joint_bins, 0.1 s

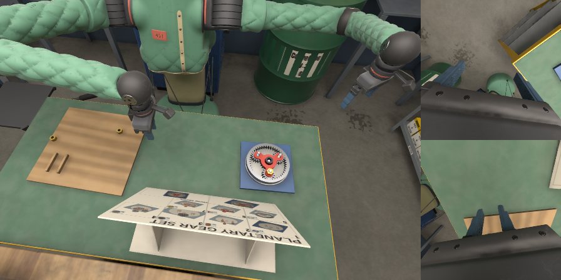R joints 113 31 -101 116 -73 82 -8, 634 0 85, 1 0 -100, 100 -1 1, 32. L joints 128 99 -103 112 -86 114 -135, 494 704 130, 0 0 -100, 50 -87 0, 110. Torso joints 480. Camera 1044 203 746, -50 -1 -86, -4 100 2

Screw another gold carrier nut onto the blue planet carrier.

127 137 129 134 127 131 111 74 128 128 128 128 128 128 128 255 128
